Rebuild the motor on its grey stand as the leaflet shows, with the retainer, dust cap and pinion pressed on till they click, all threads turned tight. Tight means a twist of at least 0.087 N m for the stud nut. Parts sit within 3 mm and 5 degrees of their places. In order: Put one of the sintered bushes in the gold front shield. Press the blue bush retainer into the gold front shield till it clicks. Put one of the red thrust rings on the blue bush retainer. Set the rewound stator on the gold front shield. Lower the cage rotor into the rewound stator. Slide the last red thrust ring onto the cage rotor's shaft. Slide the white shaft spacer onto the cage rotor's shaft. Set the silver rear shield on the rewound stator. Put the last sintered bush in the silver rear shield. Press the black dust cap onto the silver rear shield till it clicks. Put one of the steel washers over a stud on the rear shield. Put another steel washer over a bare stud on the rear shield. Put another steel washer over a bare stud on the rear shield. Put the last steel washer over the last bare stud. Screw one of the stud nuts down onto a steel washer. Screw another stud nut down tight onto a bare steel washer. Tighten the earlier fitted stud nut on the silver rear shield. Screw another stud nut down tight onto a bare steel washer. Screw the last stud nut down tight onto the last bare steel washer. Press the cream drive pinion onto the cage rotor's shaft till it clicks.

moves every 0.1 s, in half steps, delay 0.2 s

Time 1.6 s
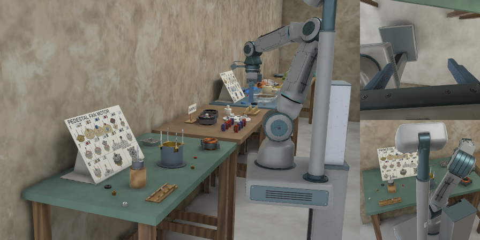C512 R580577719500600499518501598110e627499648

hold
B499500497
B498500490
B496500480
B494500469
B492500459
R502500499 B490500450
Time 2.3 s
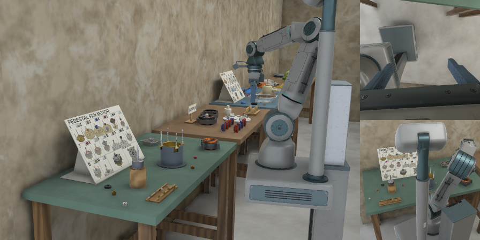C512 R585577720500600499522501597110e629499647

B488501443
B486501436
B485501430
R503500501 B485501425
B484501421
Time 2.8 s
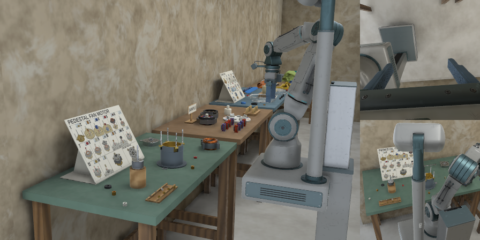C512 R609577721500600499543501590110e636499641

B483501418
B482502416
B482502415
B483502417
B484502421
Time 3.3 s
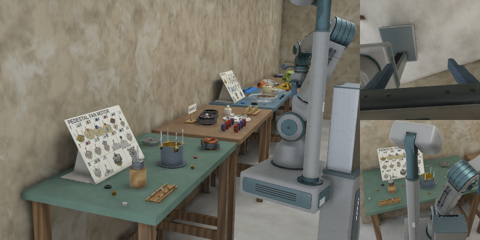C512 R642577715500600499568501574110e643499630

B484501424
B485501429
B486501434
R498500501 B488501440
B489501449
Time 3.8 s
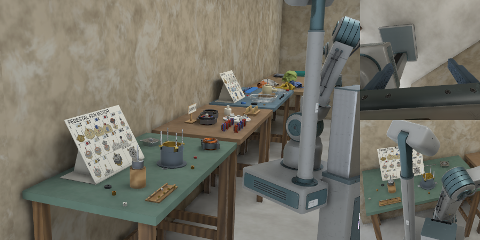C512 R668577700499600499585501553110e646499618

B491501458
B493501467
R498500501 B495501477
B497501487
R498500501 B502501493
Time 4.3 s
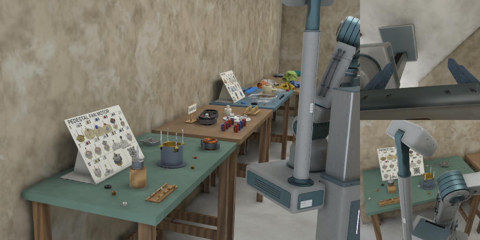C512 R680577690499600499592501540110e647499612

B511500487
B524500471
R499500504 B538499452
B549498437
R501500502 B557496427
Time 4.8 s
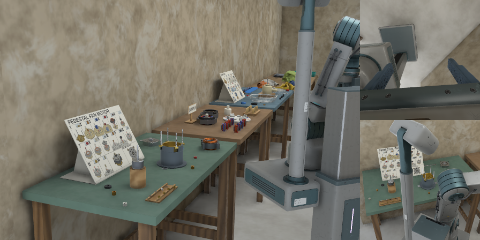C512 R682577694499600500594501533110e643499619

B560496423
B560496426
B555496432
B547497441
B536498455
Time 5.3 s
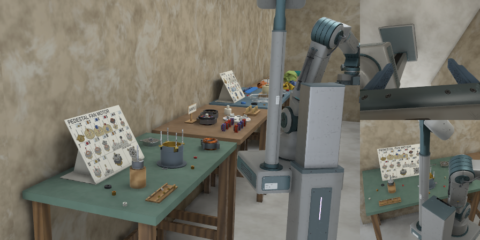C512 R689577709499600499600501508110e633499645

R501500497 B522498474
hold
R499500498 B502499506
B502499517
B505499526
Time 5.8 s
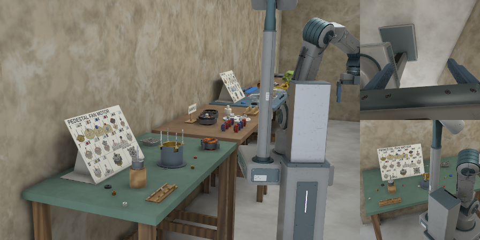C512 R693577712499600500600501499110e631499655

B507499533
B509499541
B511499548
R499500503 B512499556
B514500563
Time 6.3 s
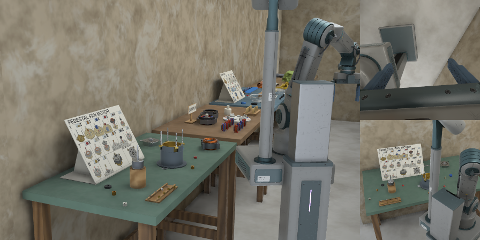C512 R687577725499600500599501511110e633499660

B515500570
B516500575
B517500580
B518500584
B519501588
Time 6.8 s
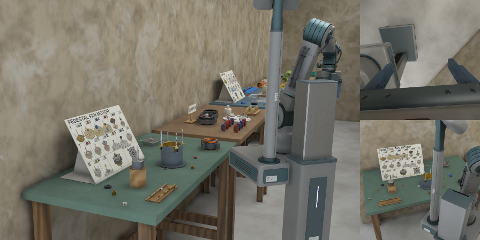C512 R671577748499600499594501535110e634498671

B519501591
B520501592
B520501591
B520501591
B519501590
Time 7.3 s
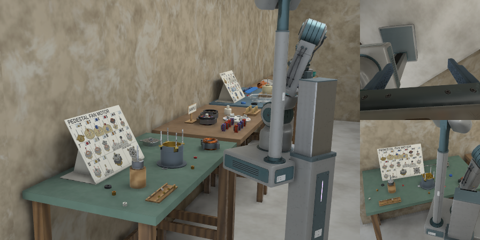C512 R645577769499600499579501562110e632498685

B518501586
B517501582
B517501577
B516501572
B514501565
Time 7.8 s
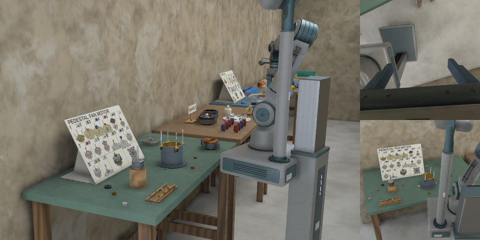C512 R615577781500600499558501582110e627498697

B513501558
B511501549
B509500541
B507500533
B506500523
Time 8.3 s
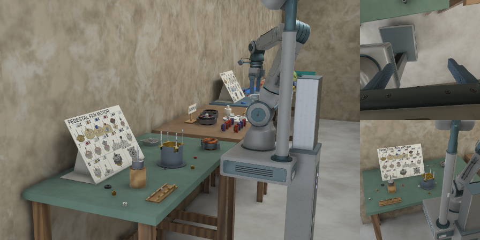C512 R593577784500600499541501591110e622498704

B504500514
R502500499
hold
hold
hold
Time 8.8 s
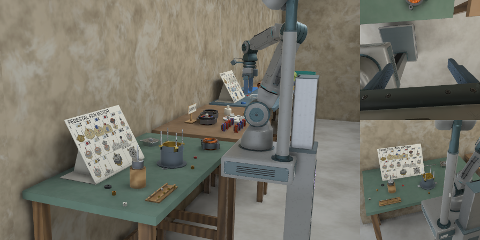C512 R588577784500600499536501593110e620499705

R496500499500500500460 B500500500
R473502496500500500460
R445502493500500500460
R412504489500498500460
R389506483
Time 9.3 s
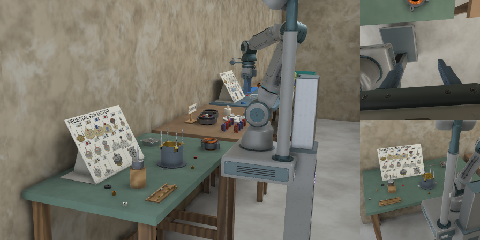C512 R582577783500600499536501593052e618498706

R375508477
R369508473
R368508469501498502500
R369508465
R371510458501498502500
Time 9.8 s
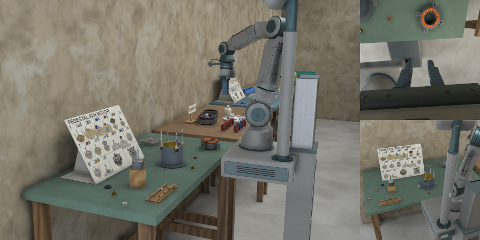C512 R550579777501600499535500594030e601494712

R371510453
R375510450499498503500
R377510445499496503500
R380510440
R382510433
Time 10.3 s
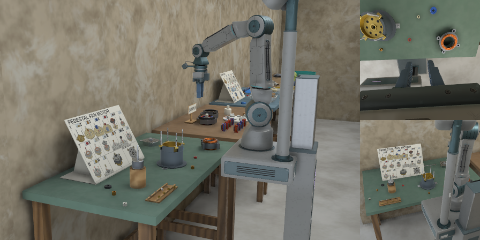C512 R517582765500600499533501594030e581493713

R386512428501498502500
R391512422
R396512418
R398514413498498501500e428520471
R403514408498496501500
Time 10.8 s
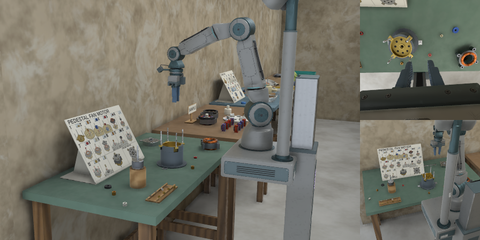C512 R488585747500600500532500595030e561496710

R407514402
R415514399501498502500
R420516396
R426516389501498502500
R431516386
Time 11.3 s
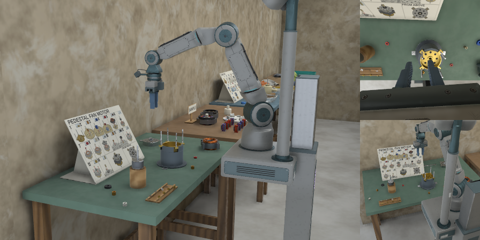C512 R463589721500600500530500595030e544503701

R437516384498498501500
R441518383498498501500
R447518381
R454518376500498500500e461544443
R457520375501496502500e462548441
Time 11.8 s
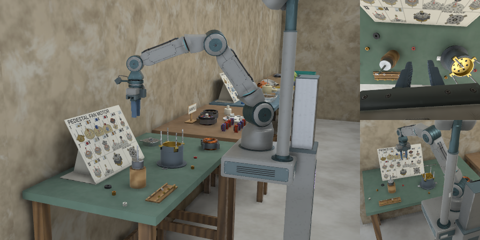C512 R446593690501600500529500596030e531512690

R461522374e463552443
R467524372498498501500e464556447
R471524371e463562445
R475528371
R480532374498498501500
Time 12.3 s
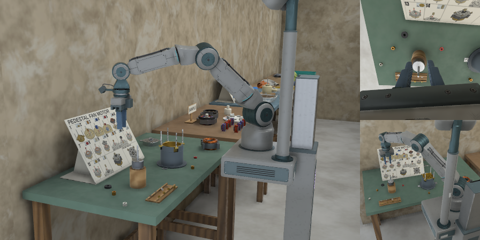C512 R436599657501600500527500596030e521527675

R484544379
R486560393
R493584433
R497596478
R501584502
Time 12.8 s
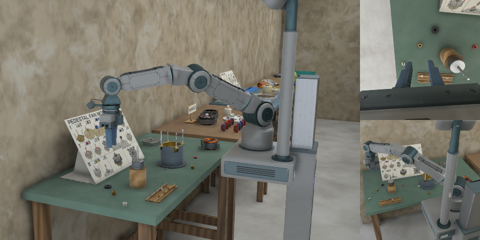C512 R432614629501600500526500597030e512548663

R499562504501498502500
R500532500
R500510500500500500500
hold
R499500503
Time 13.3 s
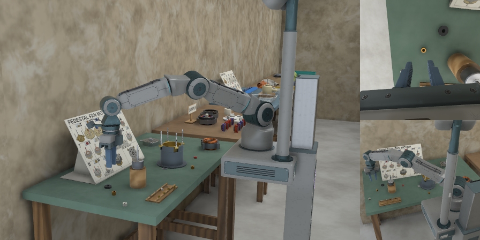C512 R432627629500600500525500597030e512551661

hold
hold
R504516507
R510534511
R510552511
R508560510
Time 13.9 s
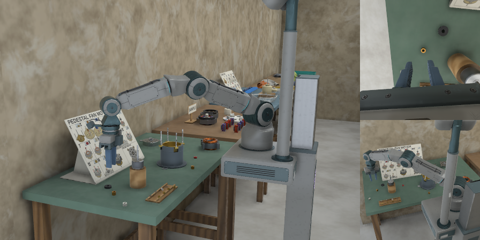C512 R432630630500600500525500597030e512551661

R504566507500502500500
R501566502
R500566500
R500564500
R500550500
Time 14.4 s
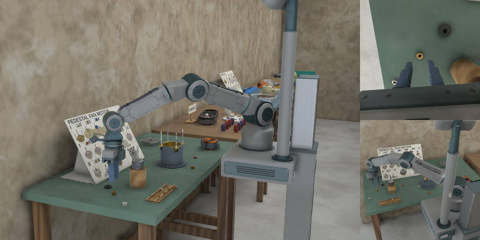C512 R433646631500600500526500596030e510557660

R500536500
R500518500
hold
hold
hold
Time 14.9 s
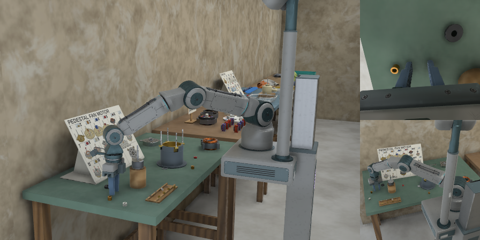C512 R433656631500600500526500596030e508561659

hold
R501486502
R501472502
R500462500
R500466500
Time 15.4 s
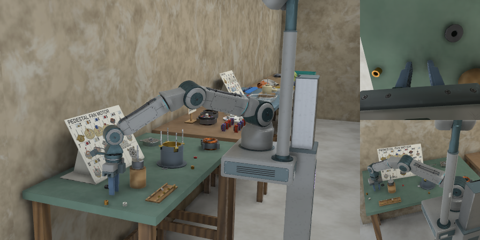C512 R433654631500600500526500596030e509559660

R500478500
hold
hold
R500500500
B500500501
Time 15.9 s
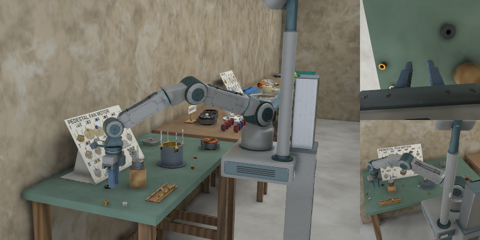C512 R433649631500600500526500597030e510557660

B501500509
B503500524
R501500497 B505500543
R503500497500498500500 B506500557
R503500497 B507500567
B508501570
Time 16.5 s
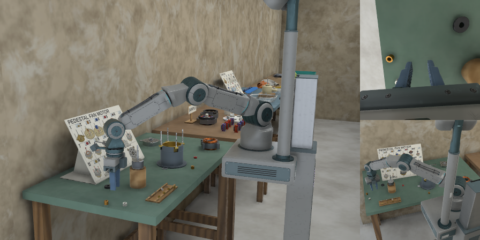C512 R438649618500600500518500598030e513557651

B508501570
R500500500 B507500564
B506500554
B504500540
R497498503 B502500523
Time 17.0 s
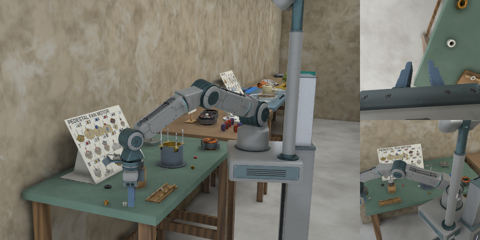C512 R460649582500600500493500600030e524557633

hold
R497498503
hold
hold
hold
